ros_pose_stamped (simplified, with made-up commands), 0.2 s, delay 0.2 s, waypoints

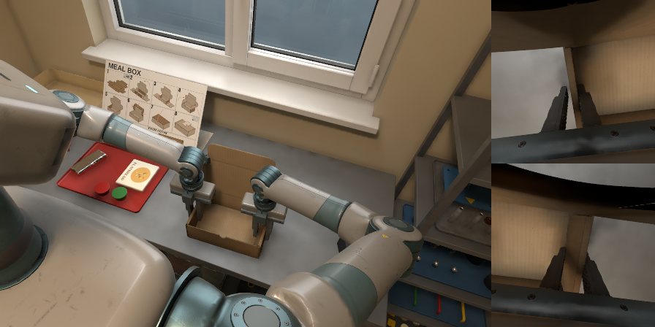R 551 -144 27, 0 -3 -100, 5 -100 3, 28. L 536 81 25, 1 0 -100, 5 -100 0, 20. Base. Camera -12 -248 968, 65 20 -73, 35 -94 5
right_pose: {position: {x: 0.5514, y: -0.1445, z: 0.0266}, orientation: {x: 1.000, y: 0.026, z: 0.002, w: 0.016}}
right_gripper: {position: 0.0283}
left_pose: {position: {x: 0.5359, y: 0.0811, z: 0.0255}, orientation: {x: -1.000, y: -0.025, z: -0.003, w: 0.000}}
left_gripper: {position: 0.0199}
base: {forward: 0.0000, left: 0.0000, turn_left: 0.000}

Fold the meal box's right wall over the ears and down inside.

right_pose: {position: {x: 0.5519, y: -0.1484, z: 0.0236}, orientation: {x: 0.999, y: 0.026, z: 0.003, w: 0.043}}
right_gripper: {position: 0.0183}
left_pose: {position: {x: 0.5360, y: 0.0827, z: 0.0276}, orientation: {x: -1.000, y: -0.027, z: 0.000, w: -0.001}}
left_gripper: {position: 0.0198}
base: {forward: 0.0000, left: -0.0003, turn_left: -0.001}
